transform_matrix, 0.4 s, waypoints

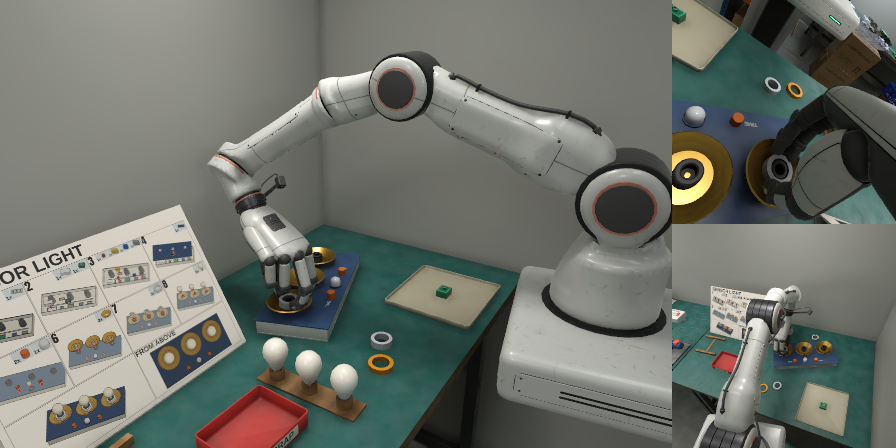R 627 -21 63, 0 1 -100, -95 32 1, 33, tips 22 38 176, 34 91 177, 9 93 178, -14 57 91, -30 56 82. Base. Camera 151 775 594, 39 -84 -37, -91 -41 -1
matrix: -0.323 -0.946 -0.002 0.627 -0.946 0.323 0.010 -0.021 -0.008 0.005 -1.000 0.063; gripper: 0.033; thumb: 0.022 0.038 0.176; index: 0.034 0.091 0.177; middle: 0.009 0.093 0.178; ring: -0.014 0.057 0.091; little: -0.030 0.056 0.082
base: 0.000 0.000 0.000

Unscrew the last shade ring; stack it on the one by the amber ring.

matrix: 0.456 -0.890 0.000 0.630 -0.890 -0.456 -0.002 -0.021 0.002 0.000 -1.000 0.062; gripper: 0.018; thumb: 0.022 0.055 0.172; index: 0.033 0.083 0.175; middle: 0.009 0.084 0.175; ring: -0.014 0.058 0.084; little: -0.030 0.057 0.077
base: 0.000 0.001 0.000
